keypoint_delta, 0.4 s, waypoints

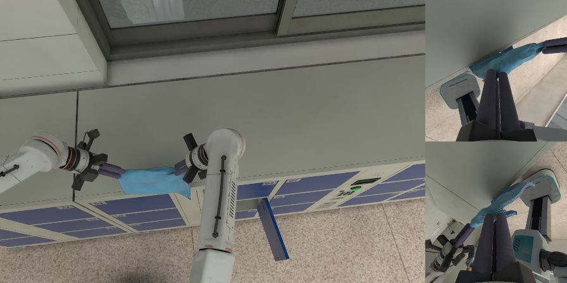R -107 973 297, -57 82 -2, 82 57 2, 9. L -293 971 290, 57 82 2, 82 -57 2, 9. Camera 2153, 0 93 37, 100 0 0

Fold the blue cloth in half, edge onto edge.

R499552562507504500493494500 L499553562496503500504498500
